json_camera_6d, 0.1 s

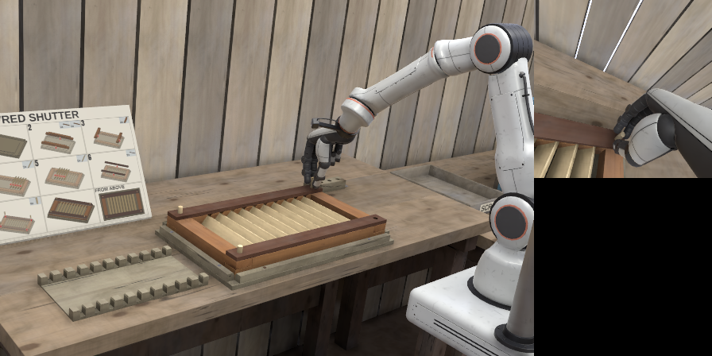R 133 5 1958, -17 92 35, -33 -39 86, 10, tips 21 51 176, 34 83 178, 9 83 177, -14 58 88, -30 57 79. Base. Camera 725, 11 -94 -33
{"arm": {"position": [0.133, 0.005, 1.958], "rotation": [-0.930, -0.028, -0.366, -0.327, -0.388, 0.862], "gripper": 0.010, "thumb": [0.021, 0.051, 0.176], "index": [0.034, 0.083, 0.178], "middle": [0.009, 0.083, 0.177], "ring": [-0.014, 0.058, 0.088], "little": [-0.030, 0.057, 0.079]}, "base": [0.000, 0.000, 0.000]}

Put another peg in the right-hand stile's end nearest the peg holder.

{"arm": {"position": [0.133, 0.005, 1.958], "rotation": [-0.930, -0.028, -0.365, -0.327, -0.388, 0.862], "gripper": 0.020, "thumb": [0.021, 0.046, 0.177], "index": [0.034, 0.086, 0.178], "middle": [0.009, 0.086, 0.178], "ring": [-0.014, 0.057, 0.090], "little": [-0.030, 0.056, 0.080]}, "base": [0.000, 0.000, 0.000]}
